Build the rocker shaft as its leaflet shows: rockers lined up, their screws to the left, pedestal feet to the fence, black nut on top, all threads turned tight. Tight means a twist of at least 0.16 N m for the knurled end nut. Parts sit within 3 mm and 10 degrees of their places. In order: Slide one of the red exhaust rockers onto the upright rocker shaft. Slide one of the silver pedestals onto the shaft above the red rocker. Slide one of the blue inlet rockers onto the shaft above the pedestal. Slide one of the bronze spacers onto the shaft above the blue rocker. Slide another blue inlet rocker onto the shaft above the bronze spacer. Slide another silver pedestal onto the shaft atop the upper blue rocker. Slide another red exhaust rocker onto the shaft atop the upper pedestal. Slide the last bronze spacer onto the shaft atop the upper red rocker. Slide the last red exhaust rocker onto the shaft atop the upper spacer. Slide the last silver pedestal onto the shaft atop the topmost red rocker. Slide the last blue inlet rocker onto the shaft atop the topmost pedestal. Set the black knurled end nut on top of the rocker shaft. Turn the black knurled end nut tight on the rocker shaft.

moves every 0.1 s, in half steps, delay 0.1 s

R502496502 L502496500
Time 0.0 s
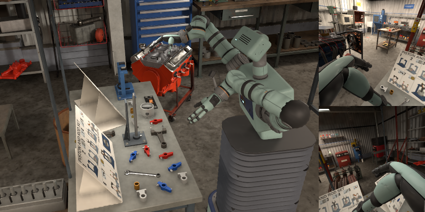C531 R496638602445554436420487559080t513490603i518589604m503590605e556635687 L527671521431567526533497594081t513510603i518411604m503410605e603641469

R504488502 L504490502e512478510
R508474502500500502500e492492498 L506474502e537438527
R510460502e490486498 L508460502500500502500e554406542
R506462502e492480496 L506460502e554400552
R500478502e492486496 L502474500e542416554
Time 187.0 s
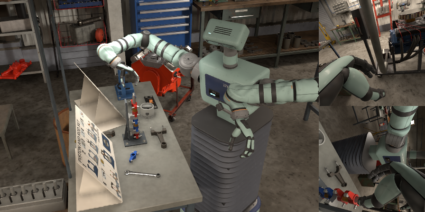C531 R457690618510588454599495513045t512510605i520568605m506568605e478654686 L560680471464588469435500576038t513486605i520435605m505436606e633632492

R502488500530552497500
R504488500532558495500
R506486498530566489500
R508482496527572485500
R512482492525574479500
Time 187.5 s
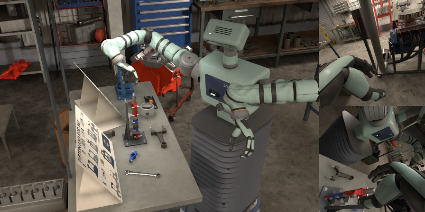C531 R457688618498598480590493457045t512510605i520568605m506568605e482651689 L560681471463588469435500576038t513486605i520435605m505436606e633632492

R514482487519574475500
R513480485515572471500e515500517
R513478483511570468500e511510518
R513478481507564468500
R513480481503554468500
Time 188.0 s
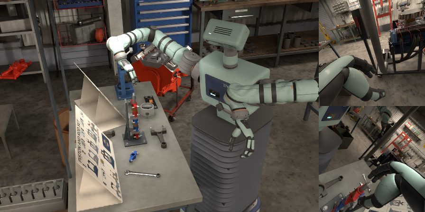C531 R460683614516598492538487409045t512510605i520568605m506568605e487650694 L560680471463588469435500576038t513486605i520435605m505436606e633632492

R513484483501544470500
R509484486499534476500e506510510
R508488490499522484500e502510506
R504492496500512492500
hold
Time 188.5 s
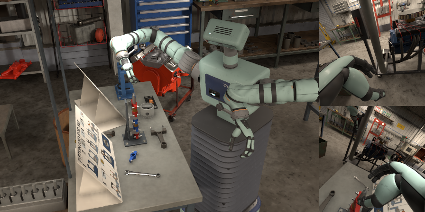C531 R463679610534593485503483401045t512510605i520568605m506568605e489652697 L560680471463588469435500576038t513486605i520435605m505436606e633632492

hold
R502508510500492498500
R499520522500484498500
R495530534502476498500
R496538544504468496500
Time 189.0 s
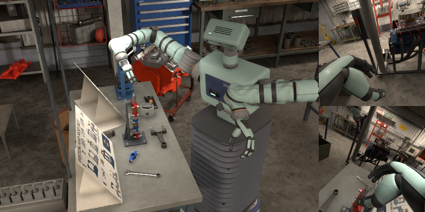C531 R463683614537592488509483402045t512510605i520568605m506568605e489652697 L560681471463588469435500576038t513486605i520435605m505436606e633632492

R496542546506466496500
R496542548506464498500
R496542548506464498500
R496542550506464498500
R496540552506464498500
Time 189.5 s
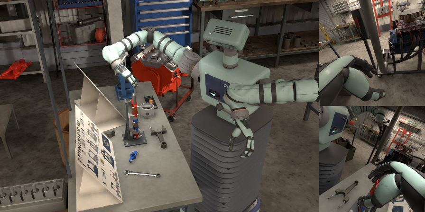C531 R461695627541591504540486410045t512510605i520568605m506568605e486652694 L560680471463588469435500576038t513486605i520435605m505436606e633632492

R496538552508464498500
R496538552508464498500
R496538552508464500500
R496538552508464500500
R496540550508464500500
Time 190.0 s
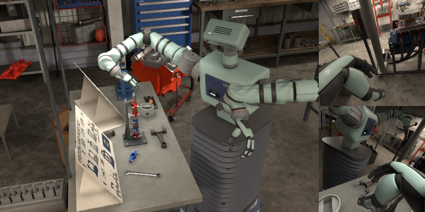C531 R459707643539589523568489427045t512510605i520568605m506568605e481652689 L560680471463588469435500576038t513486605i520435605m505436606e633632492

R498542548508464502500
R498544548506464502500
R498546544506464502500
R498548542508464502500
R500548542508464502500
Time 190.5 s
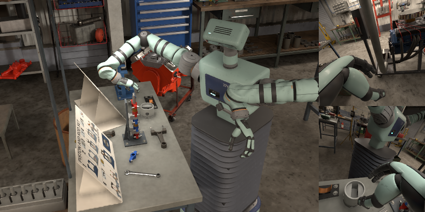C531 R458720656528588540588493454045t512510605i520568605m506568605e477654685 L560680471463588469435500576038t513486605i520435605m505436606e633632492

R500550540506464504500e485504481
R500552540506464504500
R500550538504466504500
R500550538504466504500
R499550536506466504500
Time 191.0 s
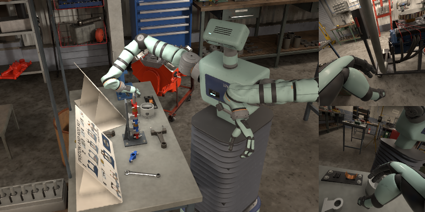C531 R456736668511585551599496486045t512510605i520568605m506568605e474656681 L560681471463588469435500576038t513486605i520435605m505436606e633632492

R501548534504468504500
R501542530502472504500
R501534524502478504500
R503526520502486504500
R502512510
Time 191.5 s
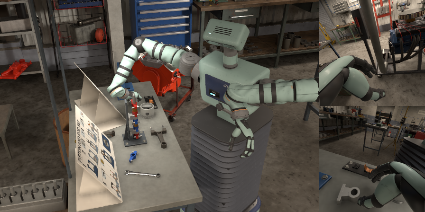C531 R455748676495583555599499512045t512510605i520568605m506568605e471660679 L560680471463588469435500576038t513486605i520435605m505436606e633632492

hold
R502498500
hold
R500496502
R498500510
R499508518
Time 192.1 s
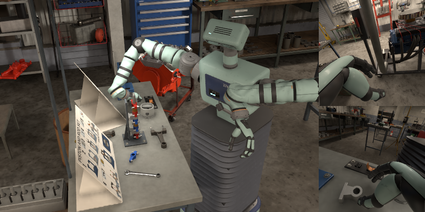C531 R455750678493583555599500513045t512510605i520568605m506568605e471660679 L560680471463588469435500576038t513486605i520435605m505436606e633632492

R499518526
R497524530
R499528522500502502500
R500528512
R502524506
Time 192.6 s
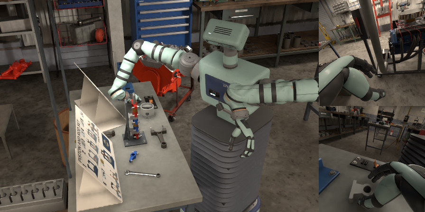C531 R454757684494583555599500512045t512510605i520568605m506568605e470663678 L560680471463588469435500576038t513486605i520435605m505436606e633632492

R502518502
hold
R502500500
hold
R502496500
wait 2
Rt500507500i500495500m500495500
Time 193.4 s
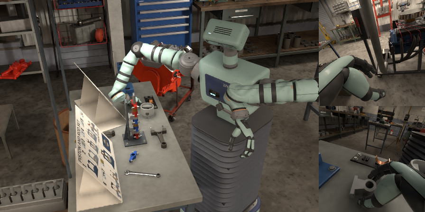C531 R454760684493583555599500512045t512510605i520568605m506568605e469666677 L560680471463588469435500576038t513486605i520435605m505436606e633632492

hold
Ri500495500m500495500
Rt500505500i500494500m500495500
Rt500505500i500494500m500495500
Rt500505500i500494500m500495500
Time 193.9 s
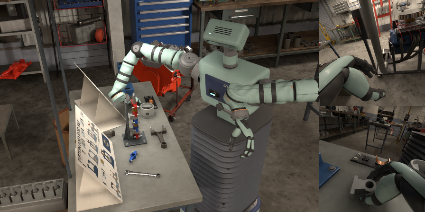C531 R454760684493583555599500512031t513518605i520561606m506561605e469666677 L560680471463588469435500576038t513486605i520435605m505436606e633632492

Rt500505500i500494500m500495500
Rt500501500i500494500m499500500
Rt500505498i499498499m500498499
Rt501512497i499496498m500496498
Rt502519494i498493497m500492497
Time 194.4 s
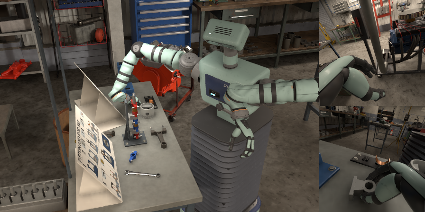C531 R454760684493583555599500512025t512520605i520556606m505559605e469666677 L560680471463588469435500576038t513486605i520435605m505436606e633632492

Rt502519494i499491497
R502484500t502518495i499491498
R502462500m499492497
R498442488500494500500
R487426469500482500500
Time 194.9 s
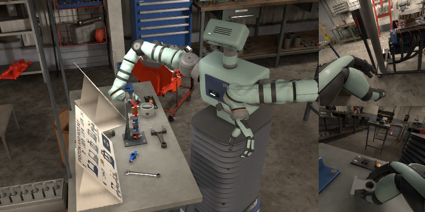C531 R454755684493583555599500513022t513522604i520556605m505558605e470664678 L560680471464588469435500576038t513486605i520435605m505436606e633632492

R480418453500474500500
R478420445500470500500
R476424439502468500500
R475426435502468500500
R477428433502466498500
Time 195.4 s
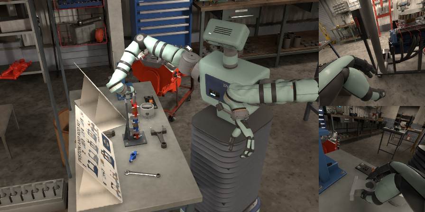C531 R447734670478584550592501539022t513522604i520556605m505558605e473656680 L560681471464588469435500576038t513486605i520435605m505436606e633632492

R479428431502466498500
R483430427502468500500
R487434424500468500500
R495438422500466500500
R507440420502466502500
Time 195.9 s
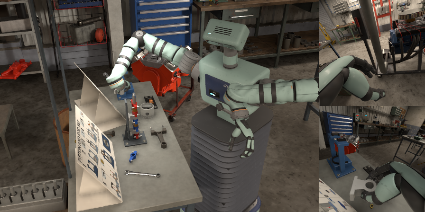C531 R441716649464584541576500565022t513522604i520556605m505558605e471648671 L560681471464588469435500576038t513486605i520435605m505436606e633632492

R521442421500468502500
R531444423500468500500
R539444428500468500500
R547444432500468500500
R553444434500468498500
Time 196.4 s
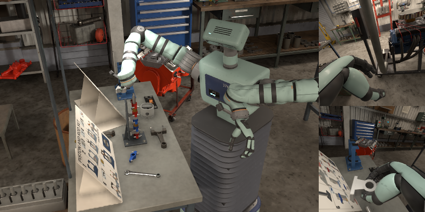C531 R448701627452583528551501586022t513522604i520556605m505558605e471638659 L560681471464588469435500576038t513486605i520435605m505436606e633632492

R556444438500468498500
R552446444500470500500
R550450450500474500500
R542458458500478500500e525458465
R533468471500482498500
